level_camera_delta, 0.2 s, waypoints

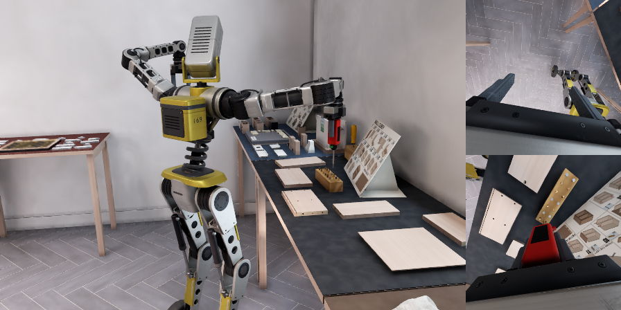R 424 375 1747, 0 100 -2, 63 2 77, 42. L -281 196 2214, 0 100 0, 72 0 -69, 110. Base. Camera 1432, -1 25 97, 100 3 0

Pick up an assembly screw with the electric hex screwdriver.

R516515515501501499490 L500500500 B500500500
